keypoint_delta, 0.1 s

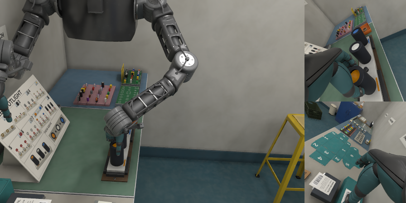R -409 464 634, 0 100 0, -3 0 -100, 96, tips 15 -12 123, 21 106 124, 4 106 125, -13 107 122. L -110 697 871, -1 100 0, 31 0 -95, 49, tips 15 -13 125, 24 -77 126, 6 -76 125, -11 -43 56. Base. Camera 1626, 2 48 87, 100 -5 0

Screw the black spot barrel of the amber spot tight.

R500499500500501499500501499 L501500499471500514534500489t500482498i499510499m500510497r500500500 B500500500
